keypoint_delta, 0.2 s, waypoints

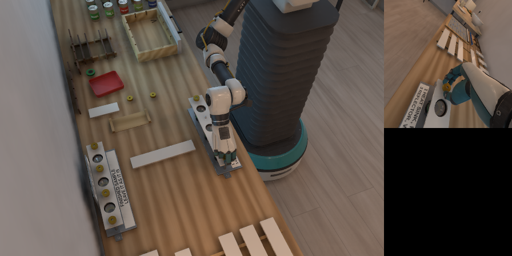R 125 1070 674, 1 100 -4, 21 -4 -98, 16, tips 8 30 123, 24 59 125, 6 63 125, -10 42 56, -22 42 51. Base. Camera 1158, 0 80 60, 100 0 0

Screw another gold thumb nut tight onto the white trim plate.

R501500499505500484486501513t512527490i497489496m500489495r500501499l501499500 B500500500
